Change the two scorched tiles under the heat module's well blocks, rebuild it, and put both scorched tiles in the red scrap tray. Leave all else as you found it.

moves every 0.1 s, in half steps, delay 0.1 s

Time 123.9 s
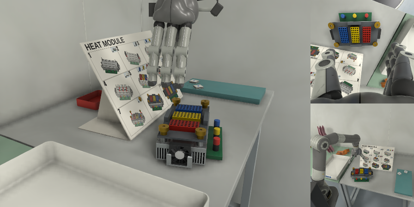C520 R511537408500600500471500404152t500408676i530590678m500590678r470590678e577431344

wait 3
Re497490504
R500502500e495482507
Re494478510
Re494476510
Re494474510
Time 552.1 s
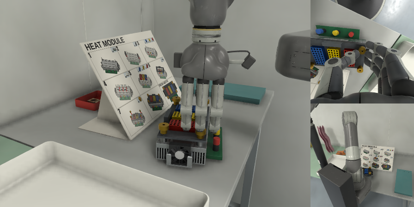C520 R525562388500600500503500400014t500480676i530517678m500517678r470517678e561402401

R501500502500392500500
R500500500500392500500
R500500500500392500500
R500500500500394500500
R500508500500428500500
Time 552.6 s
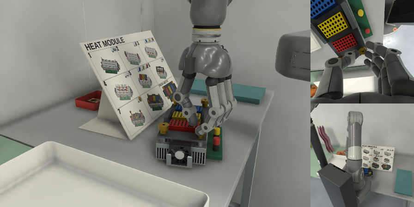C520 R525562388500600500588500452014t500480676i530517678m500517678r470517678e561403411

R500518500500472500500
R502516499
Rm500501502
Rm500502503
R496508502m500503503
R496508502501506502500t500501500m500503504
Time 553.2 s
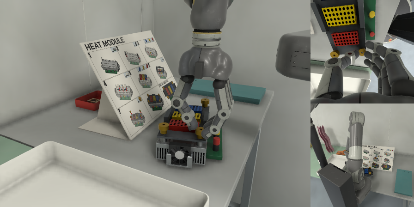C520 R526564387500600500593499464013t500480676i530517678m500516676r470517678e559405412

R496508502501542502500m500504504
R496508502500586500500
R496510500500610500500m500504504e493496454
R496510502501616502500m500505504e493496450
R496510502503616501500m500506505e493498454
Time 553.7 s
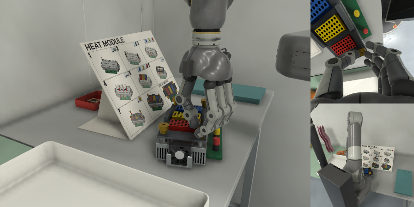C520 R526564387500600499553499415012t500480676i530517678m500515676r470517678e559403405

R496510502500616500500e493500459
R496510502500616500500m500507505e493500459
R498510501503616501500t500501500m500508505e491502460
R499510503502616499500m500509505e489502461
R499510503502616499500m500511505e490504462
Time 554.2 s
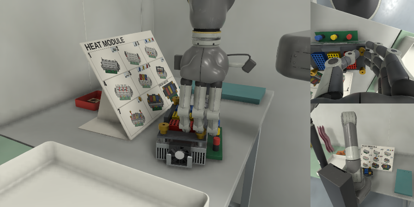C520 R525563387500600499450499413011t500480676i530517678m500514677r470517678e560402396

R499512503502616499500e490506462
R501512502502616499500m500512505
R500512500502616499500m500513505
R500512500500616500500t500501500m500514505
R500510500500616500500t500501500
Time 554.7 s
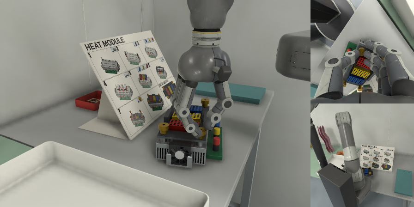C520 R526564388500600500400500503019t500480676i530517678m500522681r470517678e560402387

R497504499500616500500m500496498
R496504500500616500500m500492496
R496504500501616502500t500500501m500492496
R498504501503616501500m500495498
R498504501502616499500t500499501
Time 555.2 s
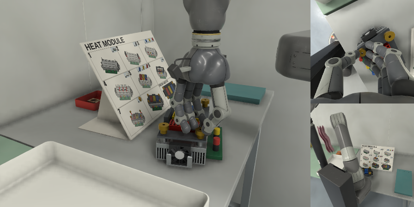C520 R526564388500600500456501590016t500481675i530517678m500521679r470517678e560403378

R497506499501618502500m500496499
R498506501501618502500t500499501
R498504501501616502500m500495498
R497504499502616499500t500499501m500494498
R498504501502616499500e499520440
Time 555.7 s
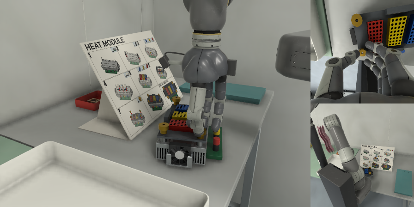C520 R526564388500600500559500581016t500481676i530517678m500520679r470517678e561406366

R498506501500616500500t500498501m500494498
R497504499501616502500m500493498
R497504499502616499500
R497504499502616499500m500492498
R497504499500612500500
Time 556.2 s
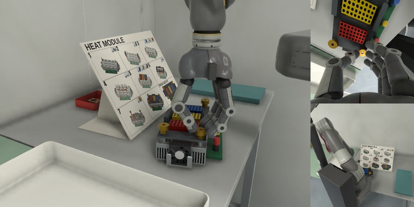C520 R526564388501600500599499485017t500480676i530517678m500520679r470517678e562411351

R497500499501576502500
R497496499501530502500m500491497
R496492500500490500500
R496488502500462500500
R498490501500430500500t500501499
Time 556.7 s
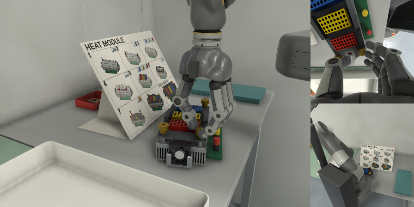C520 R526563388500600500588500453013t500479677i530517678m500515677r470517678e564412348

R498494501498402501500m500497499
R498498501498388501500m500503501
R500500500500386500500m500505502
R502500499500384500500m500505502
R500500500500384500500
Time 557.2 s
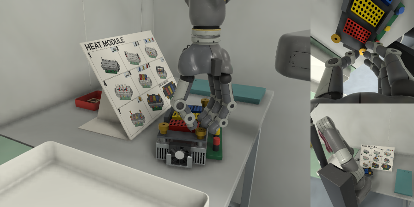C520 R525562388500600500589500546012t500480676i530517678m500515677r470517678e563405363

R498500501500386500500
R500498500500386500500
R502500499500384500500
R500500500498384501500
R501500502498386501500
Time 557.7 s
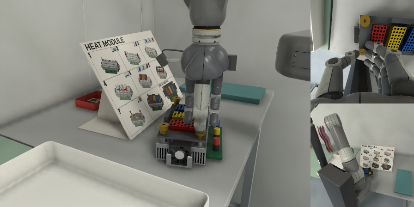C520 R525562388500600500498500600014t500480676i530517678m500517678r470517678e562402376

R500498500500386500500
R500500500500386500500
R500500500499386498500
R501500502499386498500
R500500500500386500500
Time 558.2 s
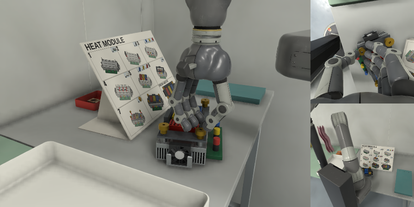C520 R525562388500600500410500543014t500480676i530517678m500517678r470517678e562401386

R500500500500386500500e501500524
R500500500500386500500
R500500500500384500500
R500500500500384500500
R500500500500386500500
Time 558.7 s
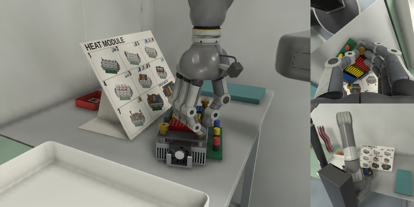C520 R525562388500600500421500438014t500480676i530517678m500517678r470517678e561401393

R500500500500386500500
R501500502500386500500
R501500502500386500500
R500500500500386500500
R502500499500388500500
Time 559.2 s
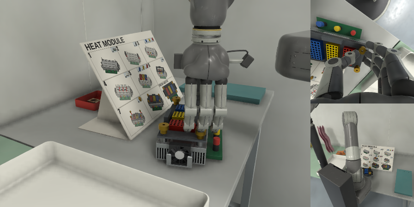C520 R525562388499600500520500402014t500480676i530517678m500517678r470517678e561402403

R500508500500424500500
R500518500500472500500
R499516498
hold
Rm500503502
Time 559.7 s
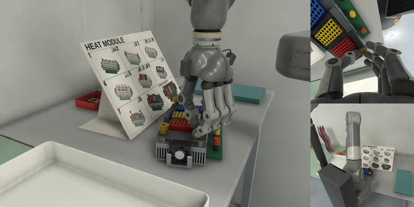C520 R526564387500600500561500421012t500480676i530517678m500515676r470517678e559403406

Rt500501500m500504503
R499510503500504500500
R498510501500540500500m500504504e490502476
R496510502502584499500m500505504
R498510501502606499500
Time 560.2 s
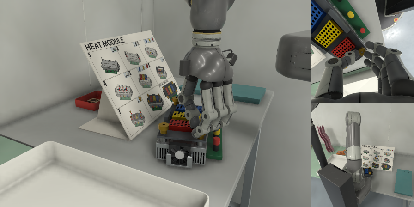C520 R526564387500600499544499410012t500480676i530517678m500515676r470517678e559403403

R499510503503612501500t500501500m500506504
R499510503501614502500m500507505
R498510501500614500500m500508505
R499510503502612499500t500502500
R501510502502612499500m500510505
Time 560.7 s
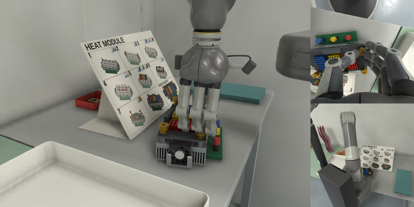C520 R525564388500600499444499417012t500479676i530517678m500514677r470517678e560402394

R500510500502614499500m500510505
R498510501500614500500t500502499m500510504
R499506498500612500500m500501500
R498504496500612500500m500495497
R496504496501612502500t500501500m500494497
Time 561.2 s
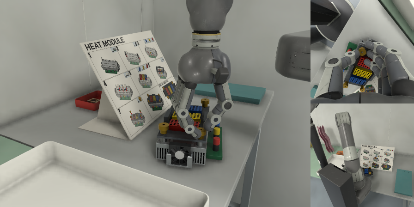C520 R526565388501600500400501507020t500481675i530517678m500524681r470517678e559403386

R496504496501612502500m500495497
R496504496501614502500m500496498
R497502499501614502500m500495498e499506458
R498502501501612502500
R498502501500614500500m500494498
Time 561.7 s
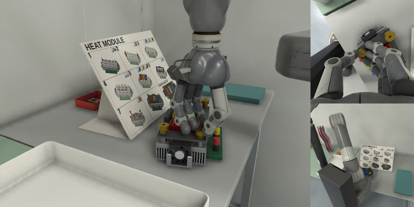C520 R525565387500600500456500590019t500479676i530517678m500521679r470517678e560404376

R500502500500614500500t500504499m500493498
R500502500501612502500m500493498
R500502500501612502500
R502502499500614500500t500504499m500492498
R504502498500614500500t500504499m500491498e505518444
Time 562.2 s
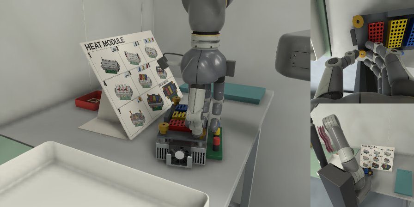C520 R525565388500600500556500583018t500479676i530517678m500520678r470517678e560406365

R501502497500612500500
R499502498500612500500t500505498m500490497
R499502498500610500500
R498500496500576500500m500489497
R498496496
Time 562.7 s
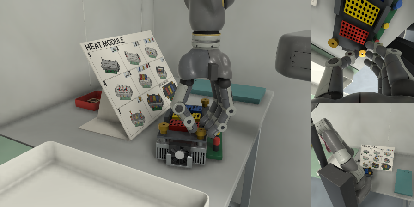C520 R526565388500600500600500497016t500480676i530517678m500520678r470517678e562411351

R497492499m500489497
R497486499t500504499e513488509
R496490497501502502500e510488511
R497496499t500498501m500494498e504494504
Rt500497501m500505501
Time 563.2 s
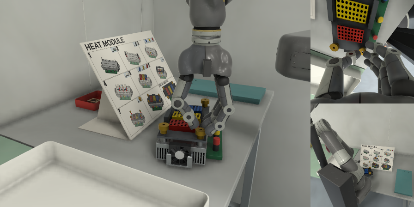C520 R525562388500600500600500491003t500484675i530517678m500510676r470517678e564409352

Rm500508502
R498498501t500498501
R498486505500494500500
R498472510500480500500
R497476524498452501500e509474549
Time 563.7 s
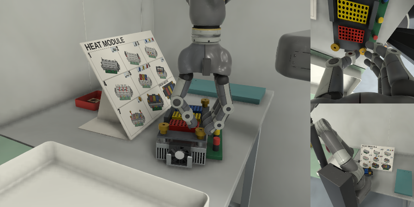C520 R525560388500600500600500495013t500481676i530517678m500517678r470517678e567407354

R494492541500424500500e488478569
R489500550500408500500
R489500550500402500500
R492498551500400500500
R492500551500400500500
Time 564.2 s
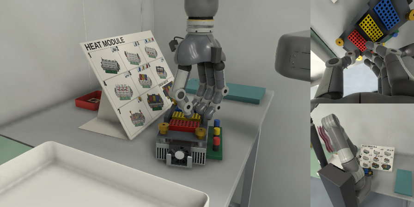C520 R523558400500600500575500567013t500481676i530517678m500517678r470517678e562403374

R490500552500400500500
R490500552500402500500
R492500551500402500500
R492500551500402500500
R490500552500400500500
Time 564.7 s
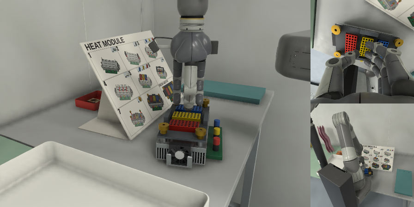C520 R520558414500600500488500599013t500481676i530517678m500517678r470517678e559402390

R490498552501400502500
R492500551500402500500
R492500551500402500500
R492500551500400500500
R490498552500400500500
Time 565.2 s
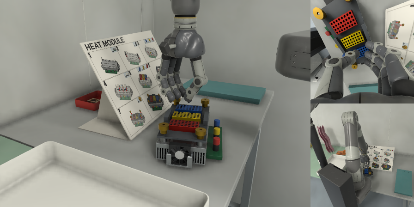C520 R518558428500600500412500548013t500481676i530517678m500517678r470517678e560403405

R491500549500404500500e503508546
R490502547500408500500e504508543
R492508538500426500500e499510538
R497514526500450500500e495510530
R498512514501474502500
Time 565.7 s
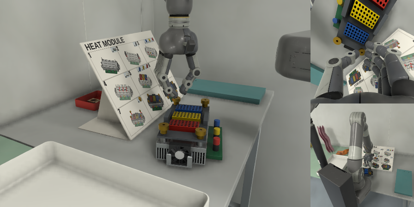C520 R515559440500600500405500469013t500481676i530517678m500517678r470517678e559406417

hold
R502500499500500500500
hold
R500500500
hold
hold
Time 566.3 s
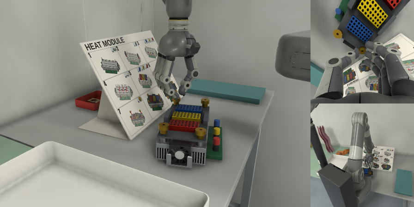C520 R515560441500600500407500462013t500481676i530517678m500517678r470517678e559406418

R500508500
R500518500
R500518500
R500514500
Rm500501501
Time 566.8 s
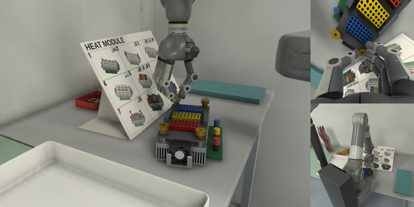C520 R515563441500600500407500462013t500481676i530517678m500517677r470517678e557408419

R500508500
Rt500499500
hold
R500508500500506500500m500501502
R500508500500546500500m500502502
R500508500500590500500
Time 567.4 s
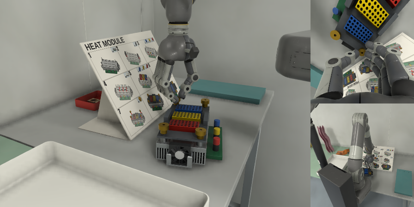C520 R515563441500600500403500476014t500480676i530517678m500517678r470517678e556408418

R500508500500608500500
R499506498500612500500
R499506498500612500500
R499506498500612500500t500501500
R499506498500612500500m500498499
